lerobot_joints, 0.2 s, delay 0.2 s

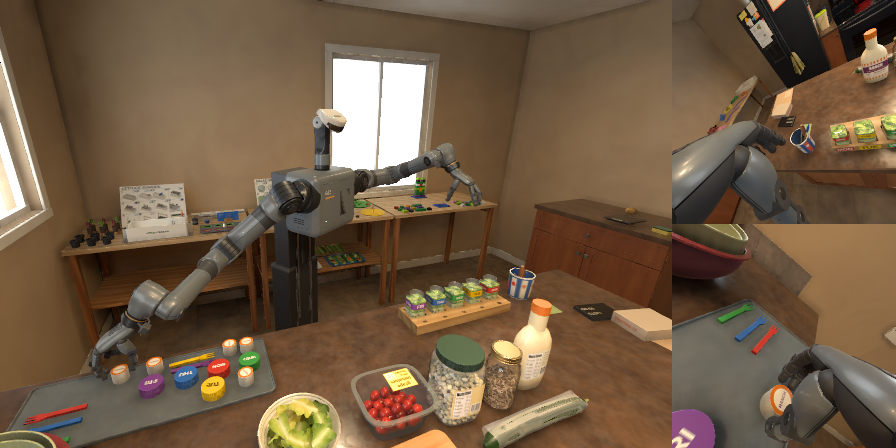R joints -39 31 55 85 15 -74 70, -31 -800 40, 1 1 -100, -55 -83 -2, 48, tips 17 14 124, 26 79 125, 6 78 124, -13 40 66. L joints 4 86 19 123 79 -80 34, 513 382 359, 1 -1 -100, -100 0 -1, 96, tips 17 13 122, 29 -106 123, 6 -107 125, -18 -107 121. Torso joints 781. Base. Camera 856 -1038 701, -55 77 -32, 81 58 1
{"right_j1.pos": -38.7, "right_j2.pos": 30.6, "right_j3.pos": 54.8, "right_j4.pos": 85.0, "right_j5.pos": 15.5, "right_j6.pos": -73.9, "right_j7.pos": 69.7, "right_grip.pos": 50, "right_thumb_x.pos": 16.9, "right_thumb_y.pos": 14.5, "right_thumb_z.pos": 123.7, "right_index_x.pos": 26.5, "right_index_y.pos": 79.0, "right_index_z.pos": 124.7, "right_middle_x.pos": 5.6, "right_middle_y.pos": 78.4, "right_middle_z.pos": 124.3, "right_ring_x.pos": -13.1, "right_ring_y.pos": 40.3, "right_ring_z.pos": 66.4, "left_j1.pos": 4.1, "left_j2.pos": 86.1, "left_j3.pos": 18.5, "left_j4.pos": 123.5, "left_j5.pos": 78.7, "left_j6.pos": -79.5, "left_j7.pos": 33.9, "left_grip.pos": 100, "left_thumb_x.pos": 16.9, "left_thumb_y.pos": 12.7, "left_thumb_z.pos": 122.0, "left_index_x.pos": 29.1, "left_index_y.pos": -106.0, "left_index_z.pos": 123.5, "left_middle_x.pos": 5.6, "left_middle_y.pos": -106.9, "left_middle_z.pos": 124.6, "left_ring_x.pos": -18.0, "left_ring_y.pos": -107.0, "left_ring_z.pos": 121.0, "t1.pos": 781.4, "forward.pos": 0.0, "left.pos": 0.0, "turn_left.pos": 0.0}

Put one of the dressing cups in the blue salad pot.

{"right_j1.pos": -38.7, "right_j2.pos": 30.6, "right_j3.pos": 54.8, "right_j4.pos": 85.1, "right_j5.pos": 15.4, "right_j6.pos": -73.9, "right_j7.pos": 69.7, "right_grip.pos": 52, "right_thumb_x.pos": 16.6, "right_thumb_y.pos": 13.7, "right_thumb_z.pos": 123.9, "right_index_x.pos": 26.6, "right_index_y.pos": 80.3, "right_index_z.pos": 123.9, "right_middle_x.pos": 5.6, "right_middle_y.pos": 80.6, "right_middle_z.pos": 124.5, "right_ring_x.pos": -13.1, "right_ring_y.pos": 40.3, "right_ring_z.pos": 67.4, "left_j1.pos": 4.1, "left_j2.pos": 86.1, "left_j3.pos": 18.5, "left_j4.pos": 123.5, "left_j5.pos": 78.7, "left_j6.pos": -79.6, "left_j7.pos": 34.0, "left_grip.pos": 100, "left_thumb_x.pos": 16.9, "left_thumb_y.pos": 12.7, "left_thumb_z.pos": 122.0, "left_index_x.pos": 29.1, "left_index_y.pos": -106.0, "left_index_z.pos": 123.5, "left_middle_x.pos": 5.6, "left_middle_y.pos": -106.9, "left_middle_z.pos": 124.6, "left_ring_x.pos": -18.0, "left_ring_y.pos": -107.0, "left_ring_z.pos": 121.0, "t1.pos": 781.3, "forward.pos": 0.0, "left.pos": 0.0, "turn_left.pos": 0.0}
